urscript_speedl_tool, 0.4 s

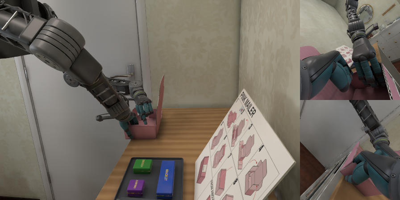R -114 442 975, 21 97 11, 4 -12 99, 7, tips 16 36 124, 21 58 125, 4 58 125, -13 57 121. L -48 389 981, 18 82 -54, -20 57 80, 0, tips 21 -44 81, 17 -52 126, 6 -43 75, -10 -41 66. Base. Camera 1283, -2 28 96, 100 7 0

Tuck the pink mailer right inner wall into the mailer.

speedl(in_tool([0.000, 0.000, 0.000, 0.00, 0.00, 0.00]), a=5) # right
rq_move(255) # right
set_thumb([0.002, 0.017, -0.005]) # right
set_index([-0.001, -0.009, -0.001]) # right
set_middle([0.000, -0.008, -0.002]) # right
set_ring([0.001, -0.003, 0.000]) # right
speedl(in_tool([0.005, 0.010, 0.009, 0.00, 0.00, 0.00]), a=5) # left
rq_move(255) # left
set_thumb([0.000, 0.000, 0.000]) # left
set_index([0.002, 0.003, -0.002]) # left
set_middle([0.000, 0.000, 0.000]) # left
set_ring([0.000, 0.000, 0.000]) # left
set_base([0.000, 0.000, 0.000])
